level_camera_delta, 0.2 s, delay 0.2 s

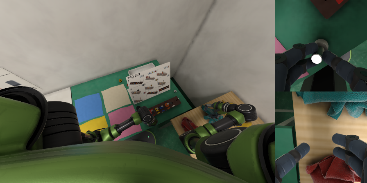R 571 733 199, 0 100 0, 51 0 -86, 34, tips 0 -26 145, 12 25 146, -12 25 146. L 90 816 131, -9 100 4, 92 10 -39, 4, tips 0 9 145, 12 -13 147, -12 -11 146. Base. Head 8 62. Camera 1660, 0 88 47, 100 0 0

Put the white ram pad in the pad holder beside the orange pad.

R500500500500500500501t500500500i500501500m500500500 L500494501500500500496t500488495i500512496m500508496 B500500500
